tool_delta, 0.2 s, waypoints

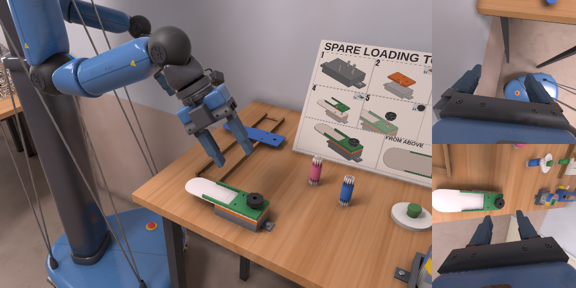R 27 363 545, 50 83 -24, 83 -54 -14, 53. L -130 453 1113, 55 82 -16, -51 18 -84, 94. Base. Camera 1367, -1 53 85, 100 1 0

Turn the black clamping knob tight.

R502495495490498500500 L500500500 B500500500
